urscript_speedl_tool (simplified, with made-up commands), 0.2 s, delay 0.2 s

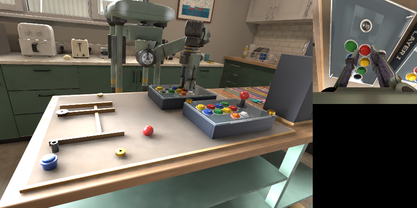R 158 207 791, -1 100 0, 63 1 -78, 31. Base. Camera 305, 3 38 93, 100 -8 0

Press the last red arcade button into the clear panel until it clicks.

speedl(in_tool([0.097, 0.221, -0.008, 0.00, 0.01, -0.54]), a=5)
rq_move(189)
set_base([0.000, 0.000, 0.00])
